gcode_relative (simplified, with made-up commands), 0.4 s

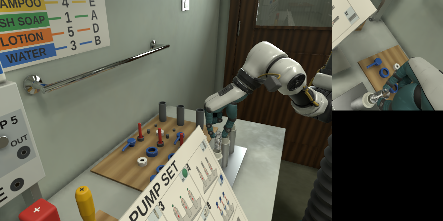R 460 -304 182, 0 0 -100, 80 -61 0, 6, tips 15 31 125, 16 60 126, 6 45 63, -11 42 56, -22 42 51. Base. Camera 891 59 515, -53 -73 -43, -81 59 -3

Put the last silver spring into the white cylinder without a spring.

G91 G1 X-0.3 Y0.2 Z-9.7 A0.0 B0.0 C0.0 S0.0
